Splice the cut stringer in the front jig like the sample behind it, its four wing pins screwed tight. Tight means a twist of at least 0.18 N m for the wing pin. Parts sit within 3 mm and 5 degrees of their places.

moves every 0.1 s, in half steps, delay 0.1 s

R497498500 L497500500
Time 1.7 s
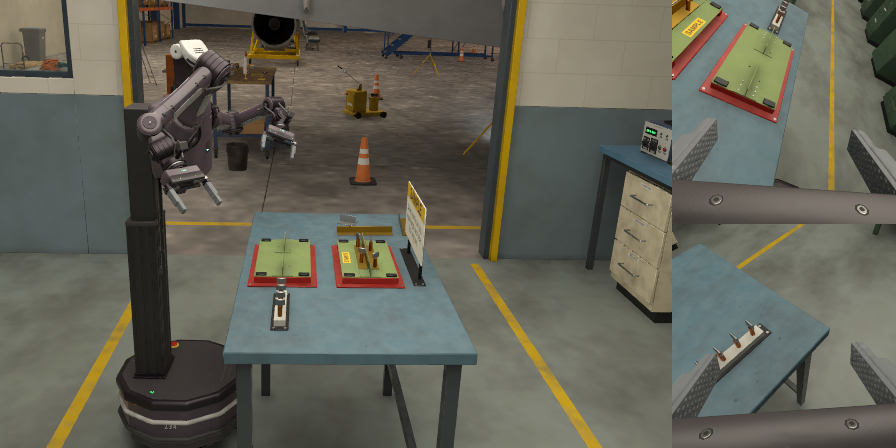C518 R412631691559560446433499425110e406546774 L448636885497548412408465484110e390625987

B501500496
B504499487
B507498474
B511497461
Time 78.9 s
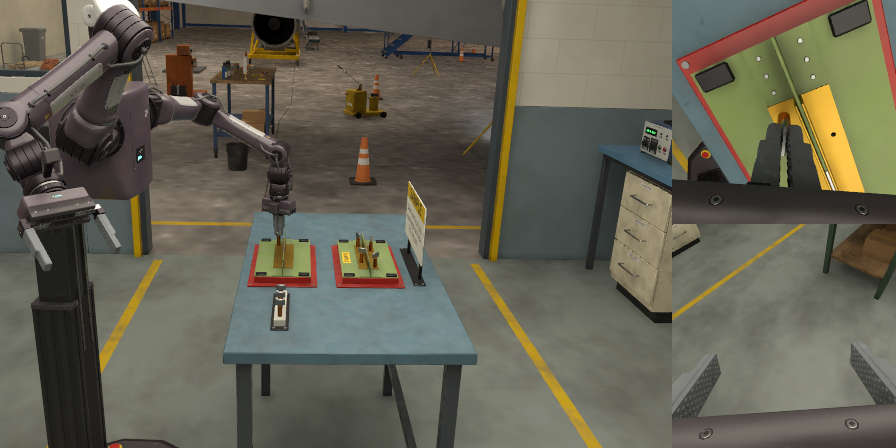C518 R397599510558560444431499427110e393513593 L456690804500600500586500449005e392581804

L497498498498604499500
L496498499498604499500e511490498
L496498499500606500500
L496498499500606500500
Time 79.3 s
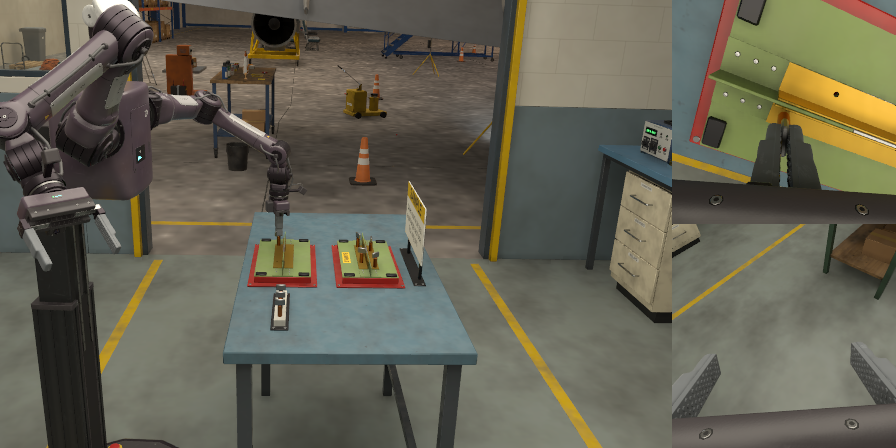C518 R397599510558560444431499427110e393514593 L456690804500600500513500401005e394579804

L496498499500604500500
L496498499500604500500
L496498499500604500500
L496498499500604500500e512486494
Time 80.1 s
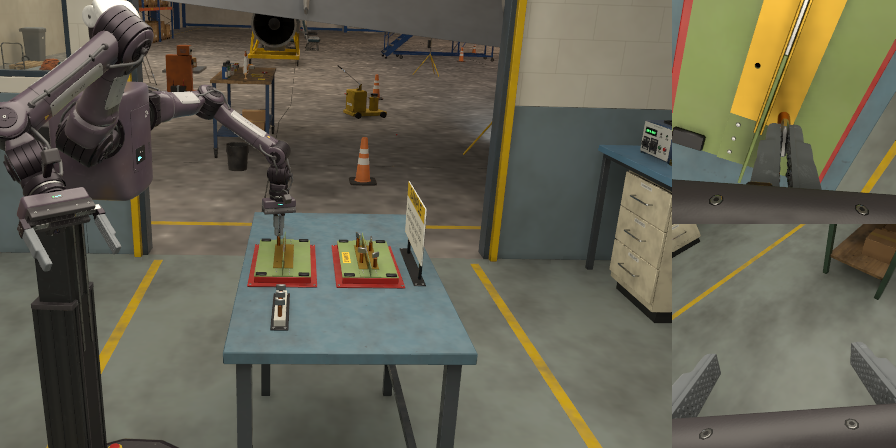C518 R397599510558560444431499427110e393513593 L456690804500600500403500477005e396575803

hold
L497498500500500500530
hold
L497498500500498500500
hold
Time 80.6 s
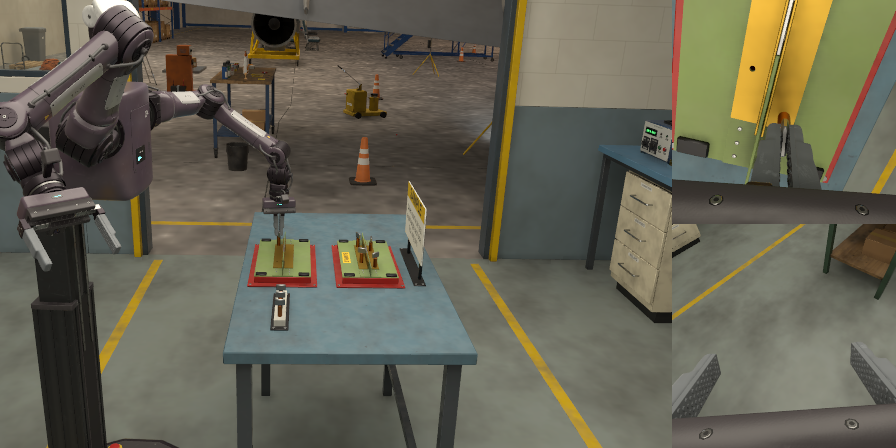C518 R397599510558560444431499427110e393513593 L456690804500600500402500479005e396575803

L497498500
hold
L498498499500492500500
L498498499500456500500
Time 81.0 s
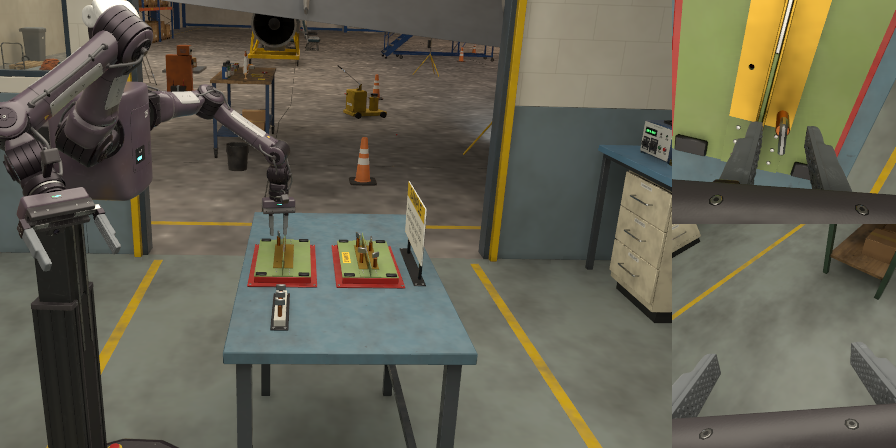C518 R397599510558560444431499427110e393514593 L456690804500600500403500478035e395575803

L498498499500416500500
L497498500500398500500
L497498500500396500500
L497498500500396500500
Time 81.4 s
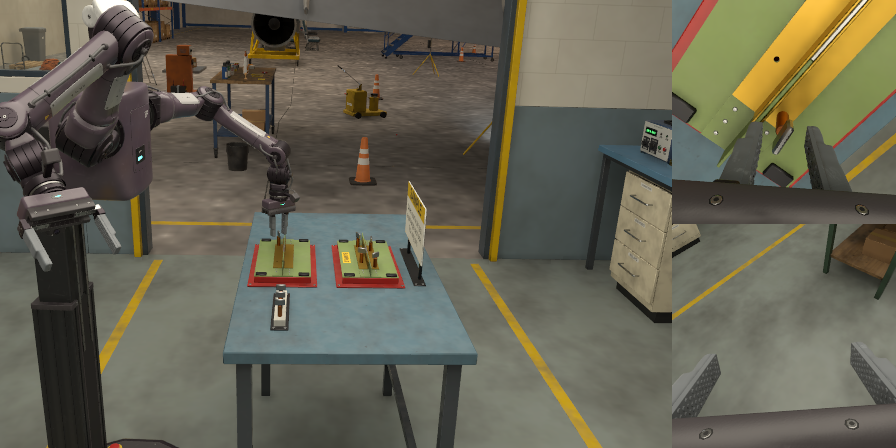C518 R397599510558560444431499427110e393514593 L456690804500600500428500431035e394577804

L497498500500396500500e503506500
L498498499500396500500
L500498497500396500500
L497500500502396501500
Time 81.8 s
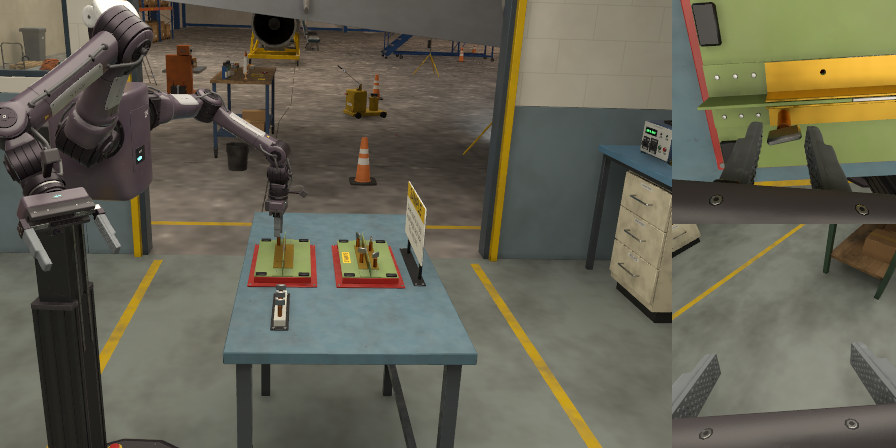C518 R397599510558560444431499427110e393514593 L456689804500600499510499400035e393579804

L497500500500396500500
L498498499500396500500
L497498500500396500500
L498498499500396500500e504504498
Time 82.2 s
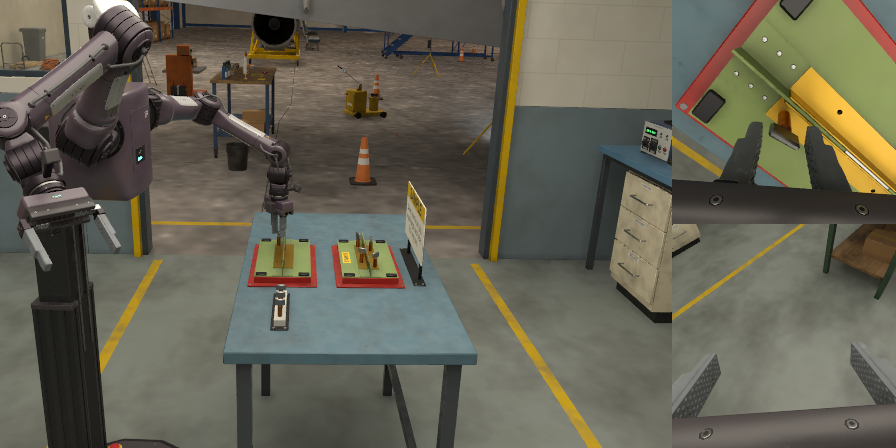C518 R397599510558560444431499427110e393514593 L456690804500600500572500430035e392581804

L497498500502396501500
L500498500500396500500
L498500499500396500500
L497498500500396500500
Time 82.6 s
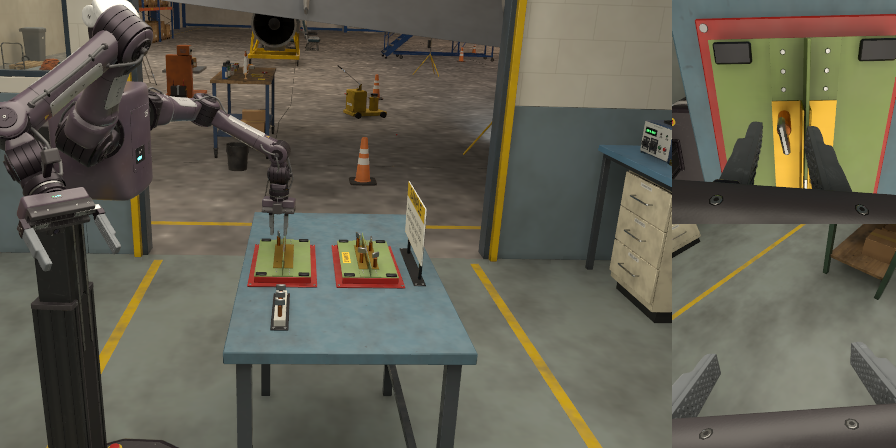C518 R397599510558560444431499427110e393513593 L456690804500600500600500503035e392582804

L497498500500396500500
L497498500500394500500
L497498498500396500500e504504498
L497500498500396500500
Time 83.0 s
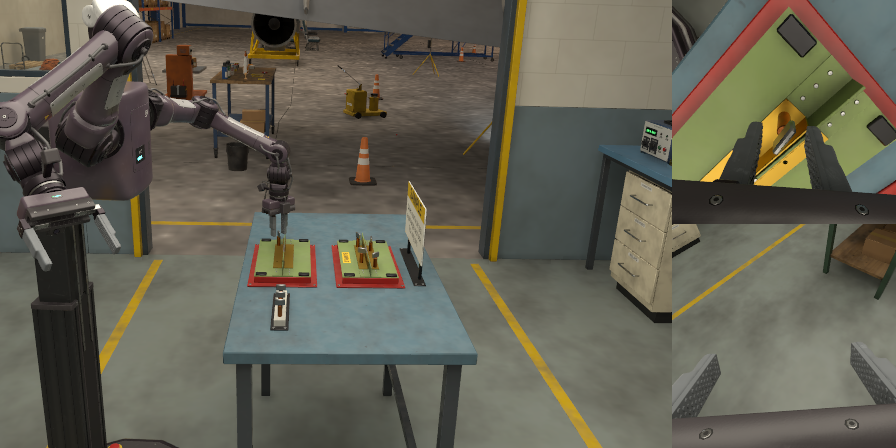C518 R397599510558560444431499427110e393513593 L456689804500600500567500574035e391585805

L498498499500396500500
L497498500500396500500
L498498499500396500500
L498500499499396502500
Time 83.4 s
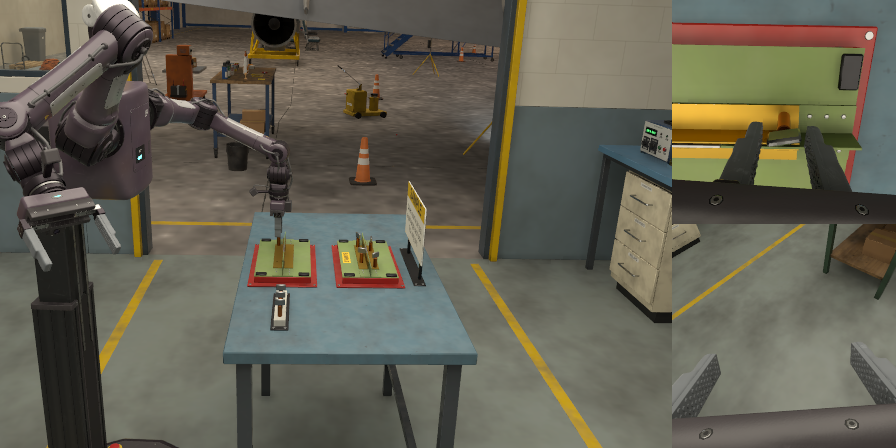C518 R397599510558560444431499427110e393513593 L456689804500600500493500600035e390586805

L498500499500396500500
L497498500500396500500e503500500
L497498500500402500500
L500496500500440500500
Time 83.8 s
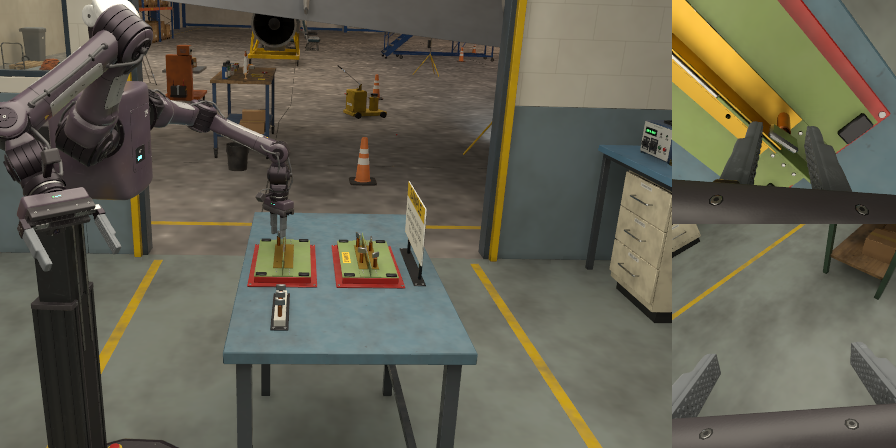C518 R397599510558560444431499427110e393513593 L456690804500600500423500564035e390587805

L498498499500480500500
hold
hold
L496500499500502500471
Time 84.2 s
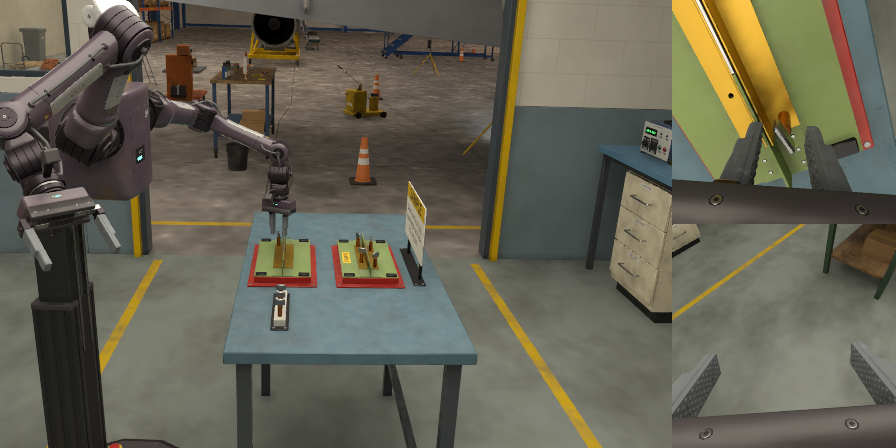C518 R397599510558560444431499427110e393513593 L456689804500600500409500541035e390587804

hold
L497498500500500500500
hold
hold
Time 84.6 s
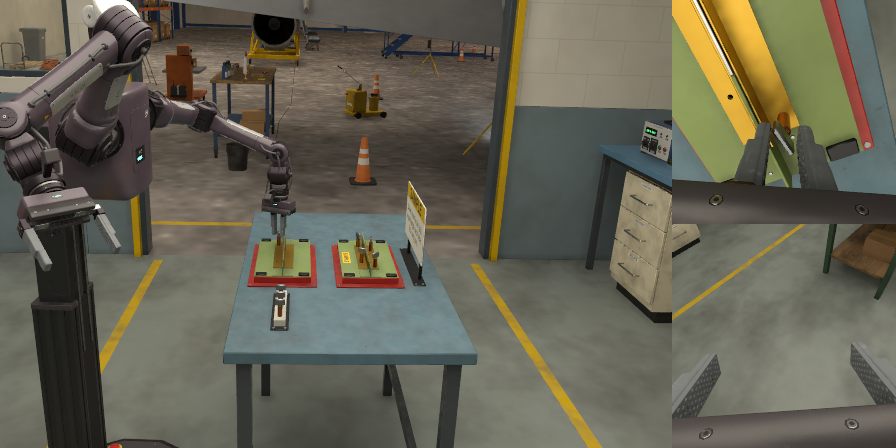C518 R397599510558560444431499427110e393513593 L456690804500600500409500542015e390587804

hold
L497498500500506500500
L497498500500544500500
L497498500500584500500
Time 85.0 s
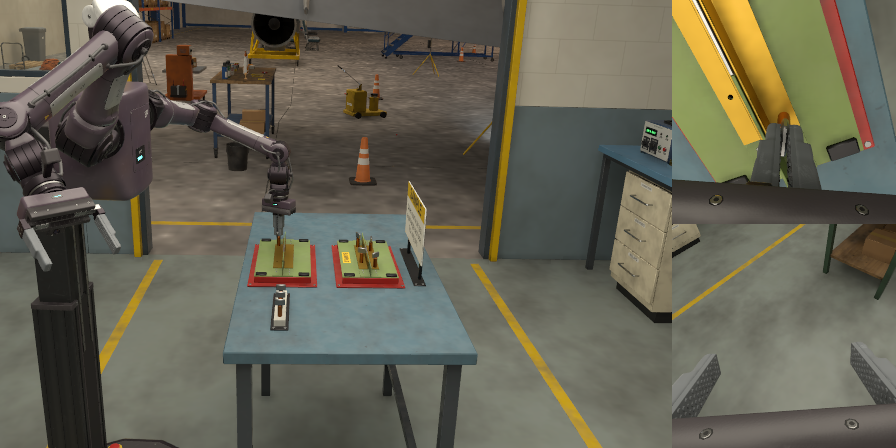C518 R397599510558560444431499427110e393513593 L456690804500600500410500543005e390587804

L497498500500602500500
L497498500500604500500
L497498500500604500500
L498498499500604500500
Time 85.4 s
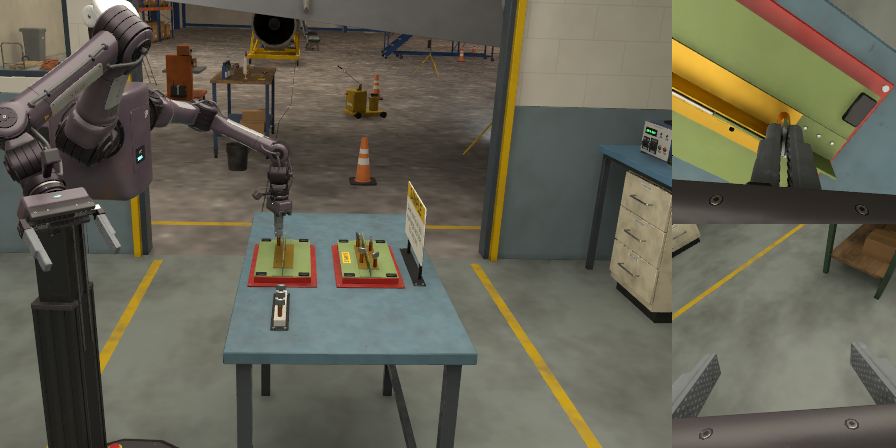C518 R397599510558560444431499427110e393513593 L456690804500600500460500592005e390586804

L498498499500604500500e510490497
L498498499498606499500
L498498499498606499500
L498498499500604500500
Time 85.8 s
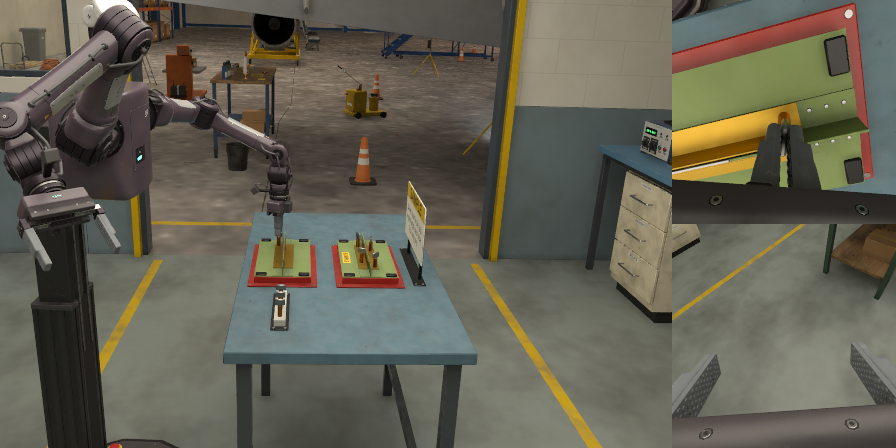C518 R397599510558560444431499427110e393513593 L456690804500600500548501588005e391584804

L498498499501604498500
L497498498498604499500
L497498498500604500500
L497498498500604500500e510490497
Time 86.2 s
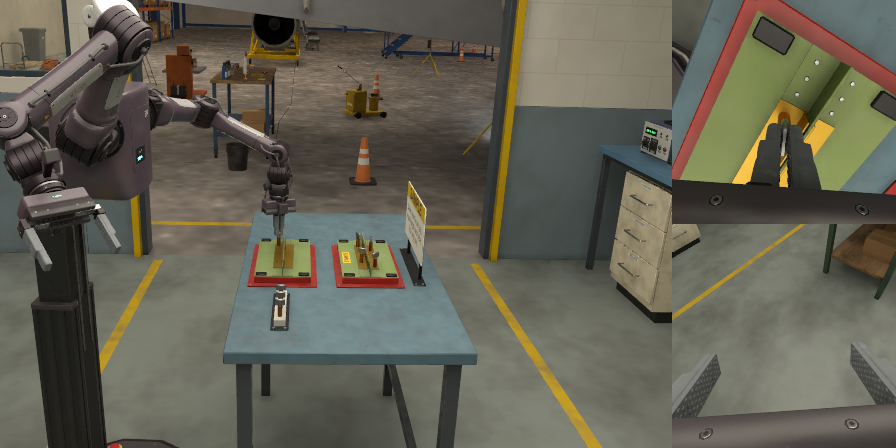C518 R397599510558560444431499427110e393513593 L456690804500600500593500536005e391584804

L497498498500606500500
L497498498500606500500
L497498498500604500500
L497498498500604500500
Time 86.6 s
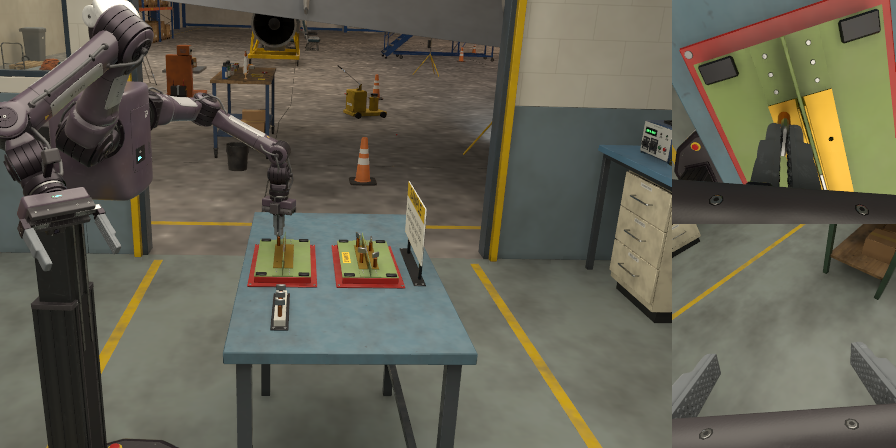C518 R397599510558560444431499427110e393513593 L456690804500600500590500457005e392582804

L497498498500604500500e508486496
L496498499500604500500
L496498499500606500500
L496498499500604500500
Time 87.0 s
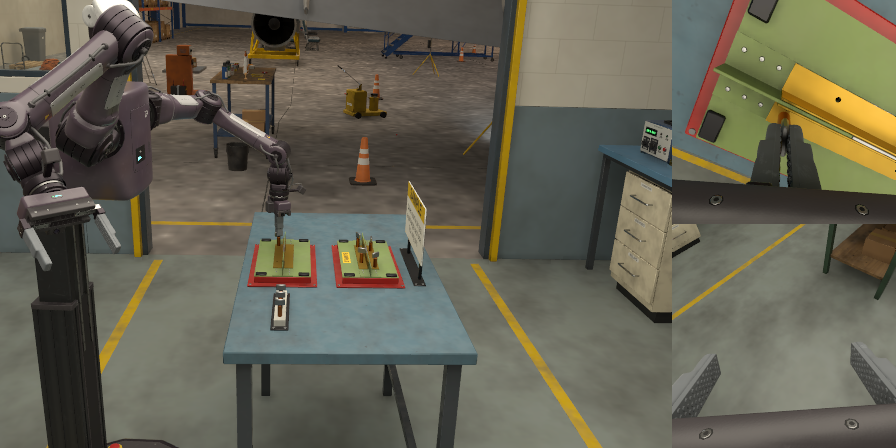C518 R397599510558560444431499427110e393513593 L456690804500600500532500405005e393579804

L496496499500604500500
L496496499500604500500
L496496499500604500500
L496496499500604500500e514488495
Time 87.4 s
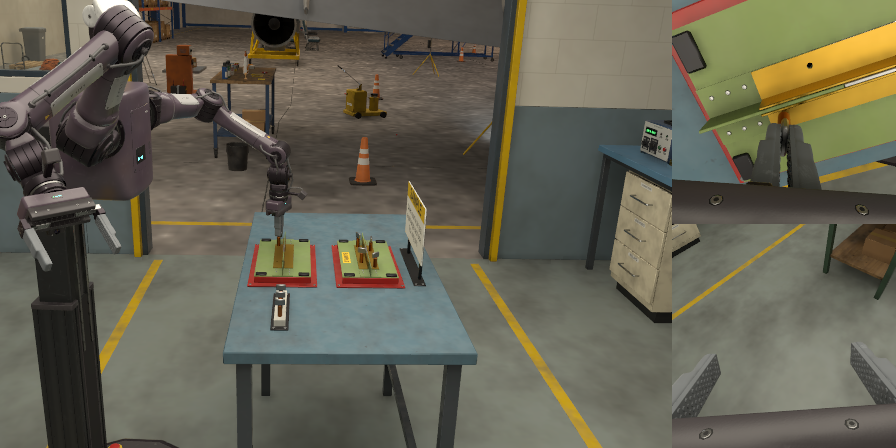C518 R397599510558560444431499427110e393513593 L456690804500600500454500411005e394578804

L496496499500606500500
L496496499500598500500
L496496499500560500500
hold
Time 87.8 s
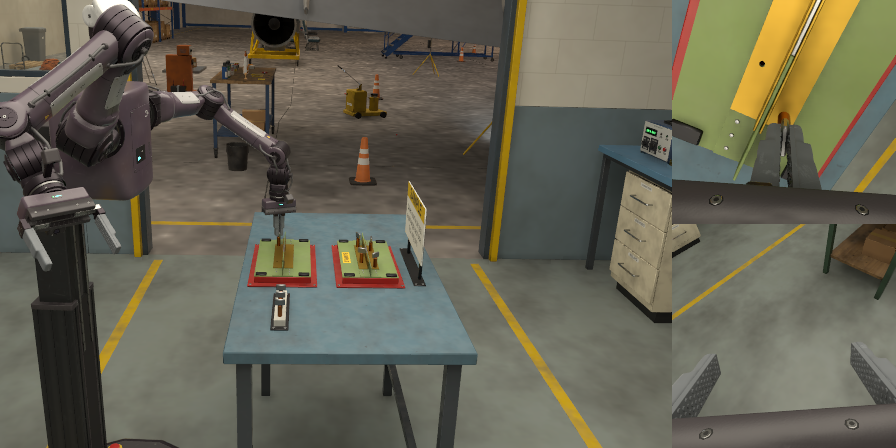C518 R397599510558560444431499427110e393513593 L456690804500600500405500470005e395576803

hold
hold
L497496500500500500530
hold
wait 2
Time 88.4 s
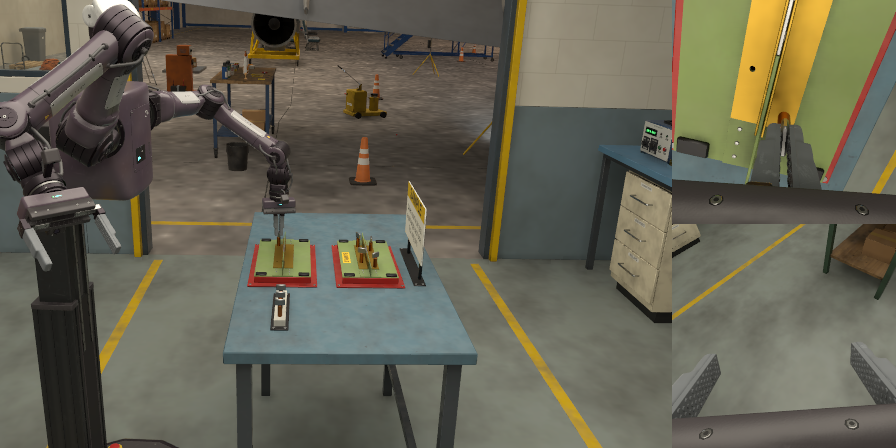C518 R397599510558560444431499427110e393513593 L456690804500600500402500479005e395575803

hold
hold
hold
hold
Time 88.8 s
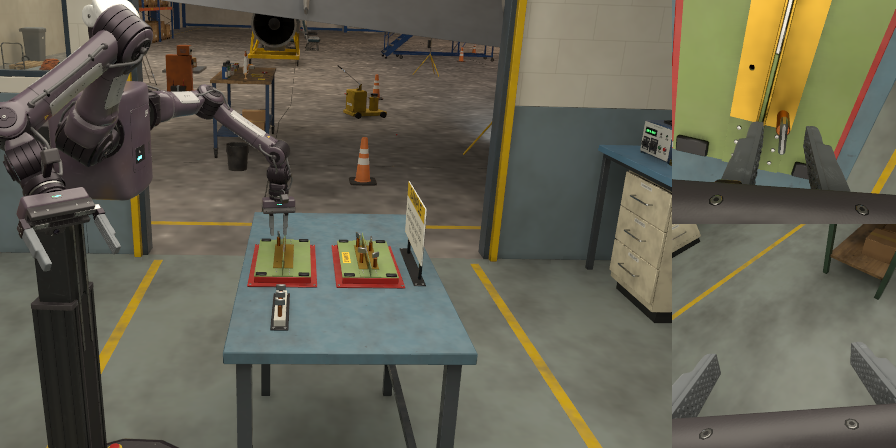C518 R396599510558560444431499427110e393513593 L456689804500600500402500478035e395575803

L498500499500474500500
L497500500500430500500
L497498500500402500500
L497498500500394500500
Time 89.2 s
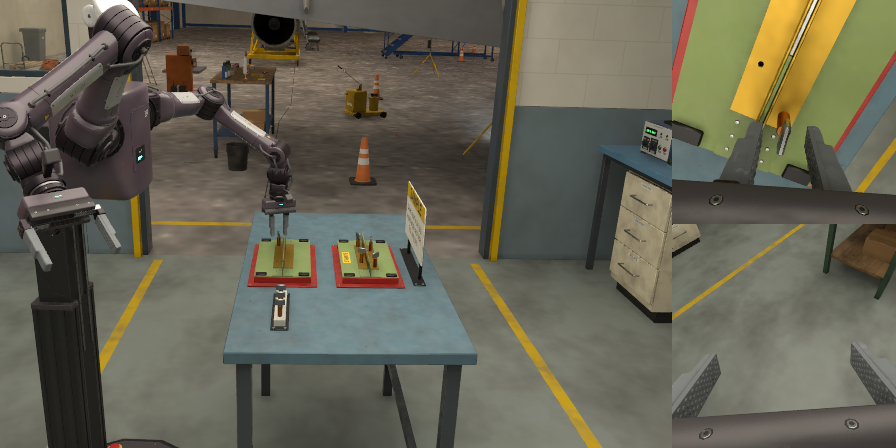C518 R397599510558560444431499427110e393513593 L456690804500600500411500455035e395576804

L497498500500392500500
L497498500500392500500e503508500
L498498499500392500500
L500498497500392500500
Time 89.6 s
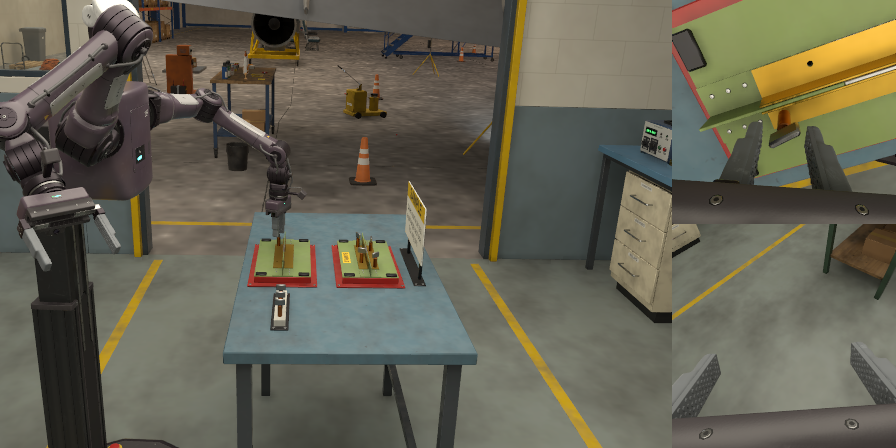C518 R396599510558560444431499427110e393513593 L456690804500600500473500404035e394579804

L497500498500392500500
L497498500500392500500
L497498500500394500500
L497498500500394500500e501504498
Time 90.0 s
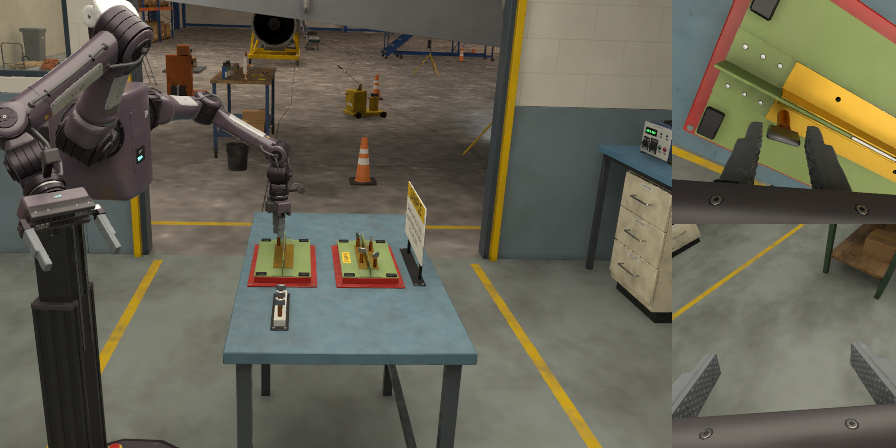C518 R397599510558560444431499427110e393513593 L456690804500600500553500415035e393581804

L497498500500416500500
L498498499500460500500
hold
hold
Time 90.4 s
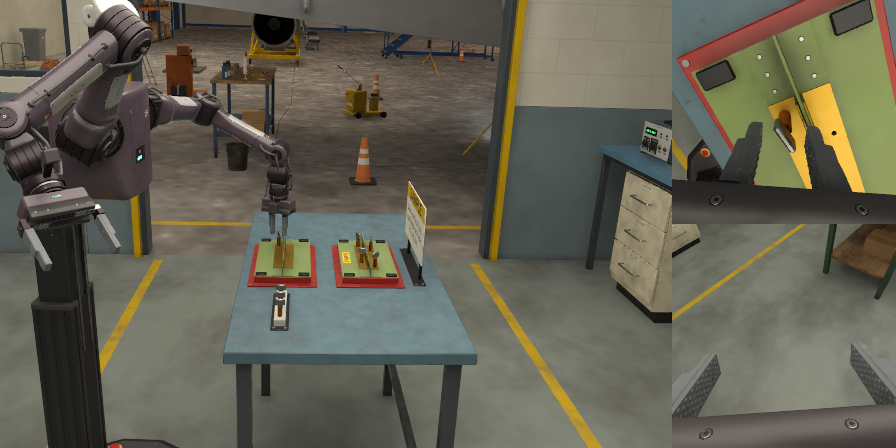C518 R397599510558560444431499427110e393513593 L456690804500600500591500459035e392582804

hold
L498498499500500500471
hold
hold
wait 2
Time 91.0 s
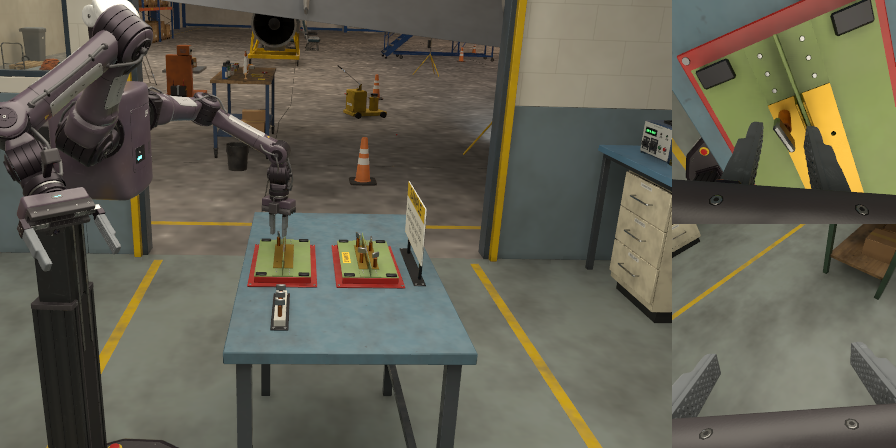C518 R397599510558560444431499427110e393513593 L456689804500600500591500459027e392582804

hold
hold
hold
L497498500500524500497
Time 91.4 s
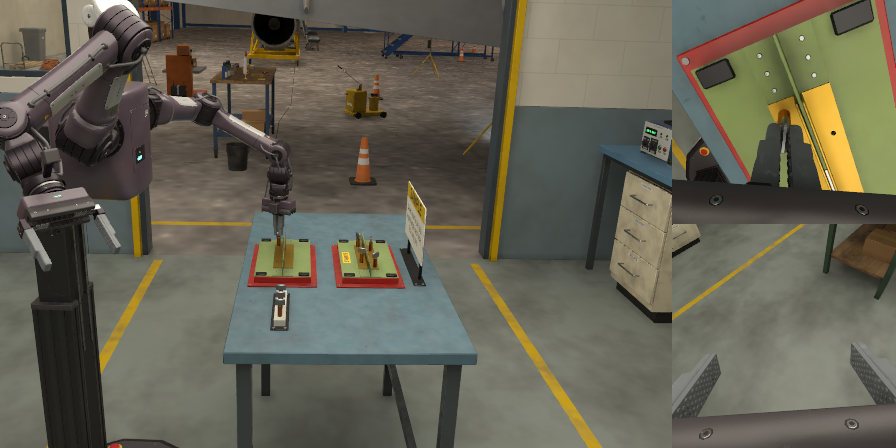C518 R397599510558560444431499427110e393513593 L456690804500600500591500459005e392582804

L497498500500566500500
L497498500500596500500
L497498500500604500507
L497498500500604500500
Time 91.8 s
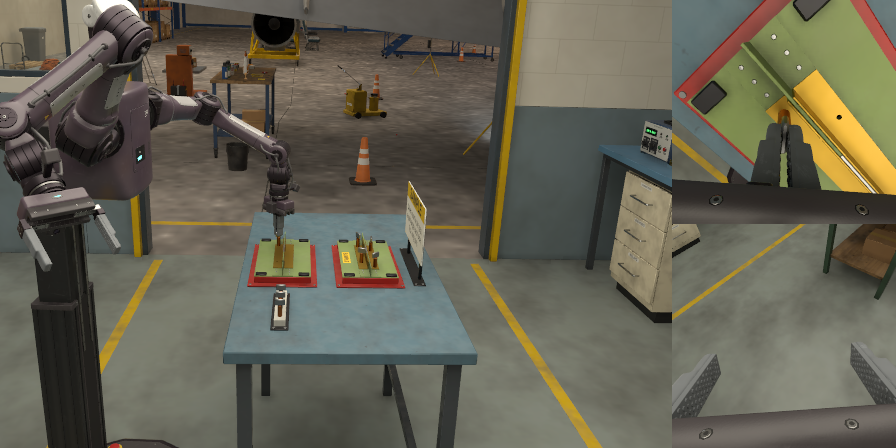C518 R397599510558560444431499427110e393513593 L456690804500600500565500424005e393581804

L498498499498604499500e512488497
L498498499498604499500
L498498499500604500500
L498498499501604498500
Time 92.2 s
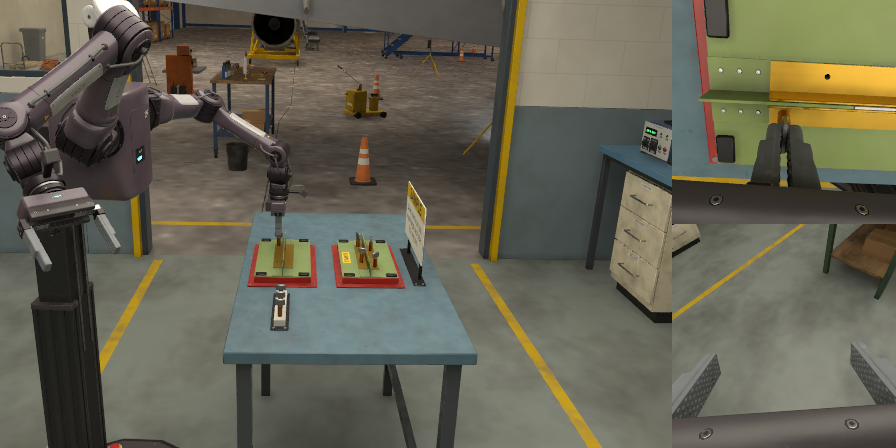C518 R397599510558560444431499427110e393514593 L456690804500600500491500400005e394579804

L498498499498604499500
L498498499498580499500
L498498499500538500500
L497498498500512500500
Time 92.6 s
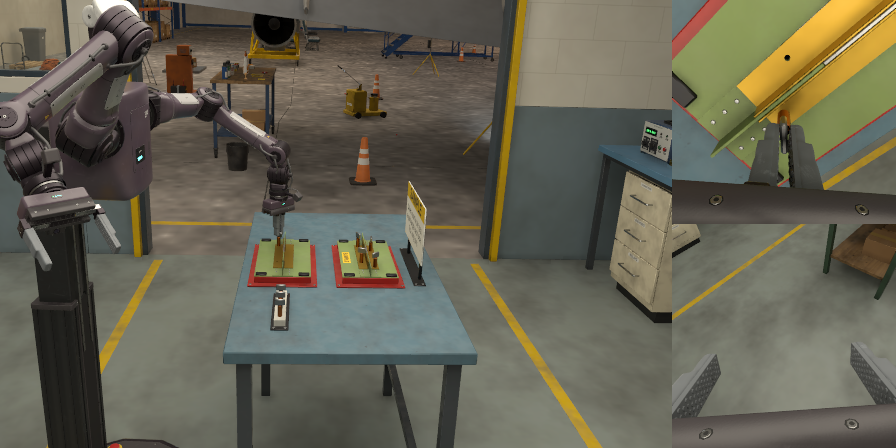C518 R397599510558560444431499427110e393514593 L456690804500600500428500431008e394577804

hold
hold
L497498498500504500527
hold
hold
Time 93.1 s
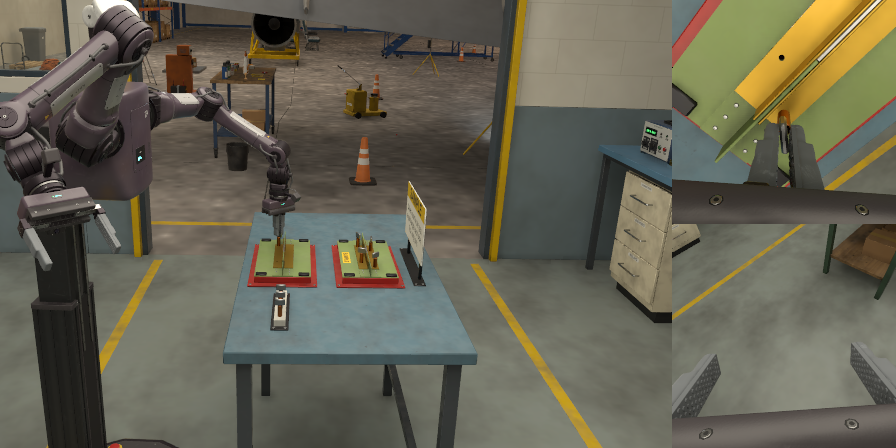C518 R397599510558560444431499427110e393514593 L456690804500600500425500434008e394577804

hold
hold
L497498500500500500500
hold
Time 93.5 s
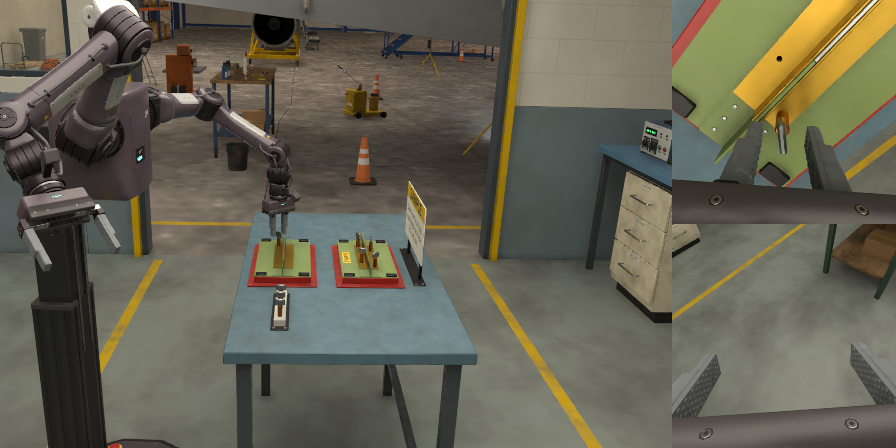C518 R396599510558560444431499427110e393514593 L456689804500600500424500435035e394577804

hold
L498488499
L499466494
L502452471500494500500
L504454435500484500500e503484500
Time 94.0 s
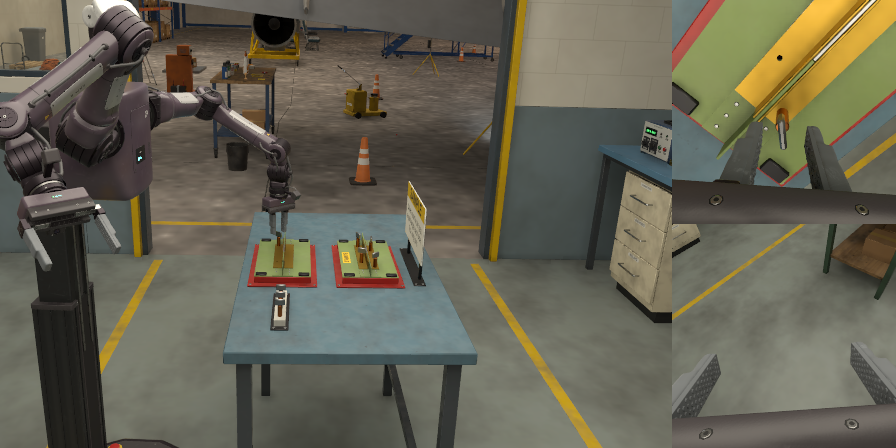C518 R397599510558560444431499427110e393514593 L456686804500600500424500434035e393576804

L506464409500478500500e513486492
L507474398500476500500e524496488
L506482395500474500500e535496484
L506488395500474500500e540500477
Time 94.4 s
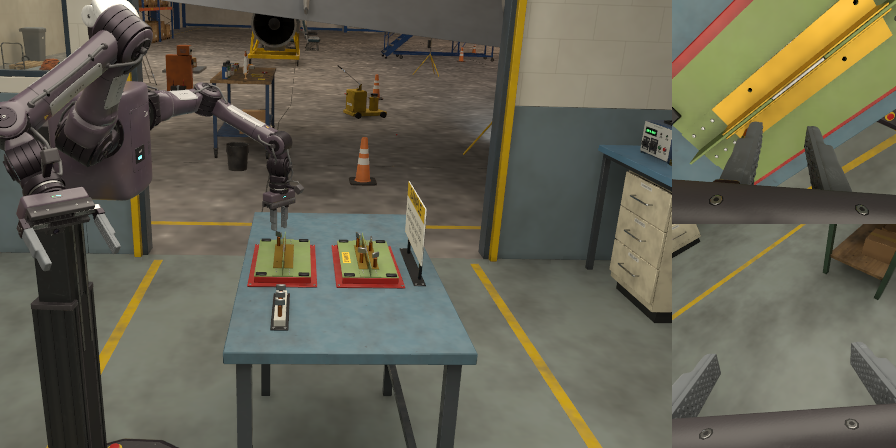C518 R396599510558560444431499427110e393513593 L458678786500600500435500424035e395574804

L506492395500474500500e549504472
L505498394499474502500
L506500395500474500500
L506502395500474500500
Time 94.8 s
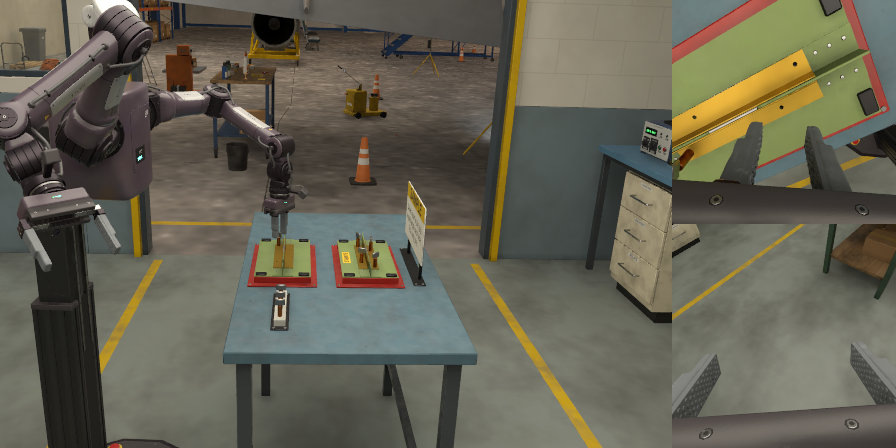C518 R397599510558560444431499427110e393513593 L460677762500600500452500412035e404574798

L506504395500474500500
L506506395498474499500
L506508395498474499500
L507512398500474500500e554518428
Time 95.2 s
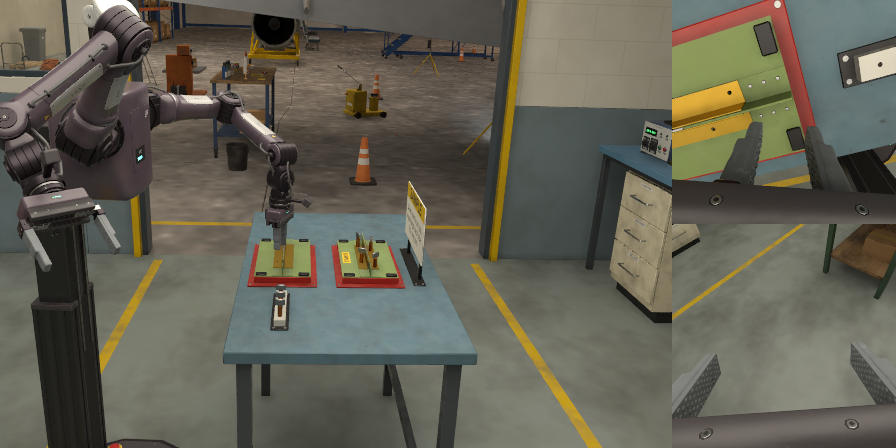C518 R397599510558560444431499427110e393513593 L462678738500600500470500405035e416577787

L507516398500474500500e550518423
L507518398500474500500
L506522402500476500500
L506526409498478499500
